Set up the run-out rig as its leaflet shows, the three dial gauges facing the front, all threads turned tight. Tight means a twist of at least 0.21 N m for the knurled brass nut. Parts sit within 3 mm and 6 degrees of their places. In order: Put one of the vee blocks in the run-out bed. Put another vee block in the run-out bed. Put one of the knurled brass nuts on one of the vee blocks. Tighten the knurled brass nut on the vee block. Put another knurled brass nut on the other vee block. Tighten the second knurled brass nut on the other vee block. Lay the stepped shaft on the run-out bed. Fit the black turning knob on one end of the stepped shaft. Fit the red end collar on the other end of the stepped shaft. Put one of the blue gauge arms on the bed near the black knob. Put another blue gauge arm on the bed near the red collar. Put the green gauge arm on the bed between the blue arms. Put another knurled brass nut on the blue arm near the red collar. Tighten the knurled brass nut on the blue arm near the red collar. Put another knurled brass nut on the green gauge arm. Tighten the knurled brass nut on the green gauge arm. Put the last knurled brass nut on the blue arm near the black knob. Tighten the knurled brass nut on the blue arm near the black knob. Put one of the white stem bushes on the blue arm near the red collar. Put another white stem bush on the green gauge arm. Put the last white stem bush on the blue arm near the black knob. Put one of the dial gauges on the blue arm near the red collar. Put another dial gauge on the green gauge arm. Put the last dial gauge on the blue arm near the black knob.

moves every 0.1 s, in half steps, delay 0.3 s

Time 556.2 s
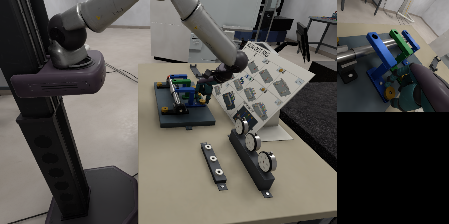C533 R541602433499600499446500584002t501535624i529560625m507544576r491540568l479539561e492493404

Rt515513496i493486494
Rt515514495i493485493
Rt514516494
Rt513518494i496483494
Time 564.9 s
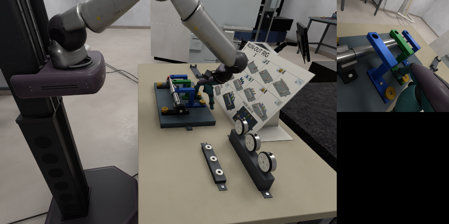C533 R541602433499600499446500584096t515488623i523601626m506605626r490540566l479539560e492493404

R499502493523500511500t500514501i500490500m500488500
Rt500513500i500490500m500488500
Rt500513500i500490500m500488500
Rt500511500i500490500m500488500
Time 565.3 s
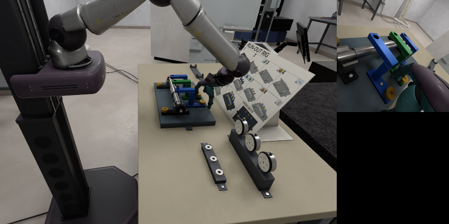C533 R541602433493599509447489584069t515507624i524591626m506591625r490540566l479539560e493498400

Rt500509500i500489500m500488500
Rt500507500i500488500m500489500
Rt500503500i500493500m500495500
Rt500499500i500498500m500499500
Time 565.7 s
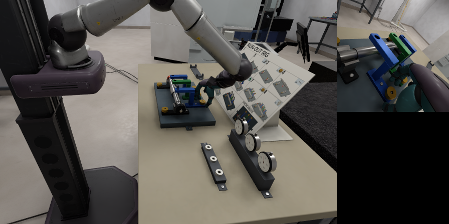C533 R541602433492599511447487583040t515521625i524578626m506575625r490540566l479539560e494499399

Rt501511497i499493498m500494498r500500498l500500498
Rt500502499i500497499m500499499r501500500l500500499
Rt501513497i499492498m500494498r500500498l500500498
Rt502520494i499490498m500491497r500500497l500500497
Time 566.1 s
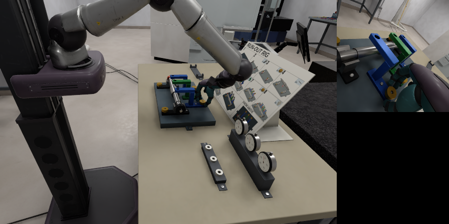C533 R541602433493599511447487583032t515524625i524571626m506570625r490540566l479539560e494499399

Rt504534486i498483495m499484494
Rt505538481i498481493m499482492r500500497l501501498
Rt505540480i497479492m499481492r500500497l501501498
Rt503533485i497483494m500484494l501501498
